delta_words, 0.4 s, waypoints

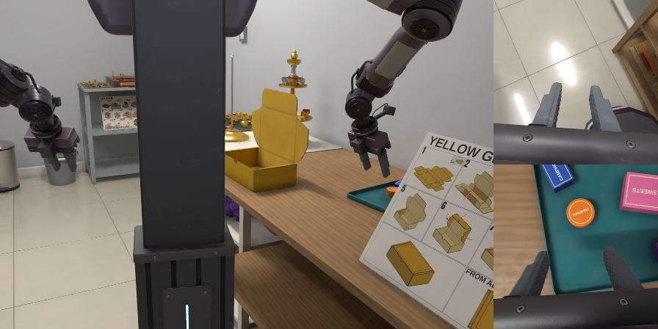R 372 364 1209, 37 91 20, 48 0 -88, 63. L -464 341 1111, 3 85 53, 100 0 -6, 32. Base. Camera 456, 1 28 96, 100 -2 0

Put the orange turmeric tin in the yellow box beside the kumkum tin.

R right 31 down 2 away 4 tipaway 0 L right 0 tipaway 0 B500500500
